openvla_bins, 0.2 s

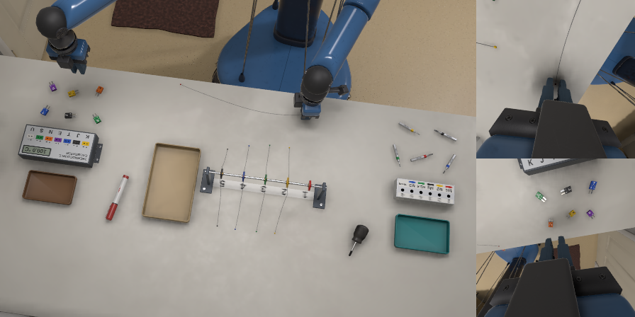R -441 -252 1481, -1 31 95, -99 -14 4, 13. L 203 -136 1606, -1 30 95, 0 -95 30, 13. Camera 2278, 1 -31 -95

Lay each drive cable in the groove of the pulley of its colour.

128 128 128 128 128 128 34 128 128 129 128 128 128 34
